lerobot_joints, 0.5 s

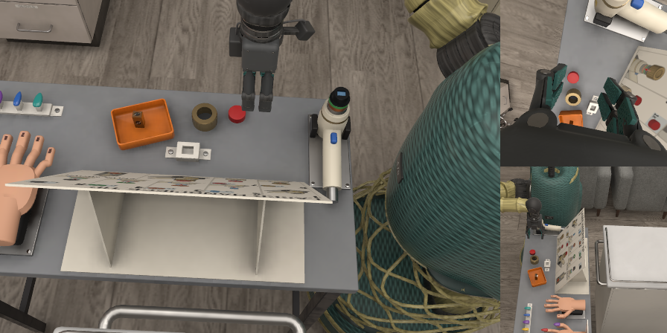R joints 116 38 97 122 121 98 -96, 506 -41 132, -1 1 -100, -7 100 1, 66. Torso joints 396. Camera 489 485 844, 2 -46 -89, -99 -11 4
{"j1.pos": 116.1, "j2.pos": 38.0, "j3.pos": 97.3, "j4.pos": 122.0, "j5.pos": 120.8, "j6.pos": 97.8, "j7.pos": -96.1, "grip.pos": 59, "t1.pos": 396.1}

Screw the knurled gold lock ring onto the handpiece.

{"j1.pos": 110.5, "j2.pos": 36.6, "j3.pos": 92.8, "j4.pos": 114.7, "j5.pos": 111.1, "j6.pos": 95.9, "j7.pos": -104.5, "grip.pos": 59, "t1.pos": 395.6}
